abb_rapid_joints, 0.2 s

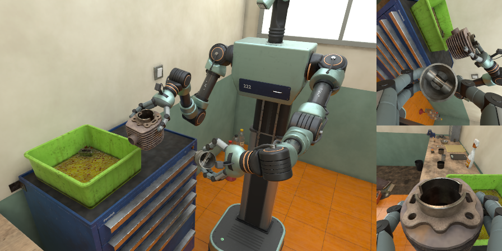R joints 17 15 132 8 -89 96, 587 -282 1224, 86 -4 -51, 0 -100 8, 111, tips 0 -62 147, 12 67 146, -12 67 147. L joints 60 -3 43 -113 104 -102, 639 0 1195, -19 -89 -40, -40 -30 86, 45, tips 0 32 144, 12 -30 146, -12 -31 146. Torso joints 838. Camera 1225 307 1651, -75 -48 -46, -54 84 1
T_ROB_R: MoveAbsJ [16.5,14.6,132.3,8.3,-88.7,95.7], vmax, fine, tool0;
T_ROB_R: g_MoveTo 111.4;
T_ROB_R: Set_thumb [0.0,-61.8,147.4];
T_ROB_R: Set_index [11.5,66.6,146.4];
T_ROB_R: Set_middle [-11.5,66.9,146.5];
T_ROB_L: MoveAbsJ [59.9,-2.6,43.0,-113.0,104.1,-101.6], vmax, fine, tool0;
T_ROB_L: g_MoveTo 44.9;
T_ROB_L: Set_thumb [0.0,31.5,144.3];
T_ROB_L: Set_index [11.5,-29.8,145.6];
T_ROB_L: Set_middle [-11.5,-31.1,145.8];
Set_torso [837.8];

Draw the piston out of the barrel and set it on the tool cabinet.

T_ROB_R: MoveAbsJ [15.0,23.6,135.4,6.2,-90.2,107.5], vmax, fine, tool0;
T_ROB_R: g_MoveTo 96.8;
T_ROB_R: Set_thumb [0.0,-8.9,142.7];
T_ROB_R: Set_index [11.5,18.3,146.2];
T_ROB_R: Set_middle [-11.5,18.0,146.5];
T_ROB_L: MoveAbsJ [56.2,-2.6,45.8,-109.8,104.5,-95.2], vmax, fine, tool0;
T_ROB_L: g_MoveTo 30.3;
T_ROB_L: Set_thumb [0.0,-14.0,121.8];
T_ROB_L: Set_index [11.5,8.1,128.7];
T_ROB_L: Set_middle [-11.5,8.4,129.3];
